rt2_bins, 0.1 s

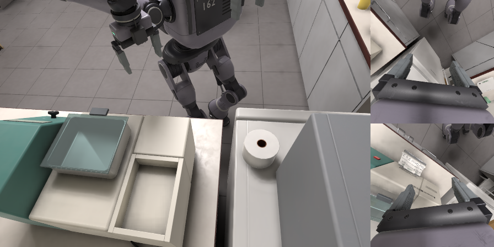R 286 -408 254, 0 0 -100, 0 100 0, 94. L 338 -46 275, 0 0 -100, 0 100 0, 94. Camera 793 -570 648, -51 26 -82, 59 80 -12

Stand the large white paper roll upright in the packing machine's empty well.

0 128 128 124 128 128 128 0 128 128 124 128 128 128 0
